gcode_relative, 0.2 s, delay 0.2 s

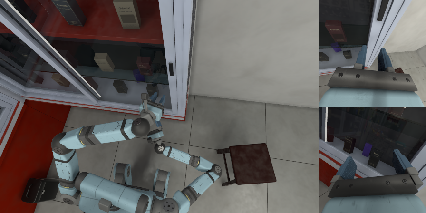R 540 -92 920, 84 46 30, 26 -81 52, 94. L 555 -189 1336, 92 -24 -32, -25 -97 2, 31. Camera 234 -329 2116, 33 15 -93, 17 -98 -10

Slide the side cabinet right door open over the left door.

T1 G91 G1 X11.7 Y41.8 Z-2.6 A6.0 B8.7 C-4.1 S94.0
T2 G91 G1 X19.8 Y-20.9 Z8.9 A-1.3 B-4.9 C-2.5 S25.6
